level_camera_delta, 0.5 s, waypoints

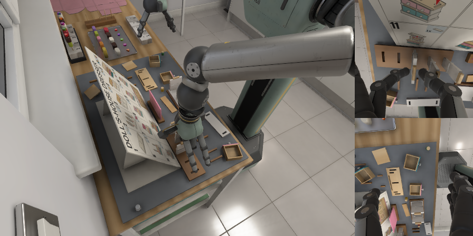R -70 467 799, 0 100 0, 89 -1 46, 126, tips 0 -75 145, 23 74 147, 0 74 147, -23 74 147. L 52 579 319, 0 100 0, -47 0 88, 16, tips 0 18 145, 23 -103 129, 0 -16 146, -23 -102 129. Base. Camera 1471, 4 81 58, 100 -5 0

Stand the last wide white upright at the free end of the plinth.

R500500500 L500501500500500501491t500495500i500501500m500504500r500500500 B500500500
